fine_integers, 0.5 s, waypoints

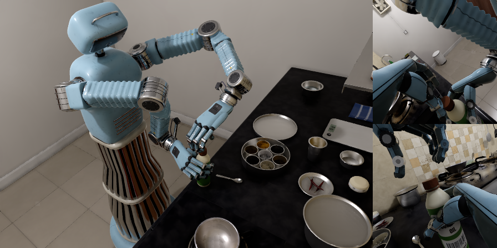R 486 34 940, 62 61 -50, 74 -67 11, 36, tips 17 59 128, 25 109 127, 7 113 128, -10 122 123, -27 121 107. L 481 20 1065, -1 -2 -100, 26 96 -2, 62, tips 16 -50 128, 24 -128 128, 6 -128 127, -11 -128 123, -28 -131 106. Camera 935 -594 1730, -52 61 -60, 80 59 -10
48570,3366,94015,-22262,-10751,-13610,3562,1671,5886,12822,2505,10913,12736,667,11282,12829,-995,12179,12313,-2706,12124,10683,48138,1995,106474,-4132,-31022,272,6196,1638,-4989,12798,2441,-12847,12780,626,-12824,12729,-1092,-12836,12277,-2790,-13137,10635

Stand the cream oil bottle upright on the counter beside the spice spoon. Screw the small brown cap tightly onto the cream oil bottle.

48525,3455,93707,-22341,-10661,-13581,10222,1589,2270,12633,2531,15456,12447,575,15093,12486,-1091,14803,12228,-2717,15041,10594,47936,7222,108939,-880,-31279,2388,6174,1627,-4994,12794,2435,-12824,12780,627,-12802,12727,-1087,-12858,12276,-2802,-13145,10607
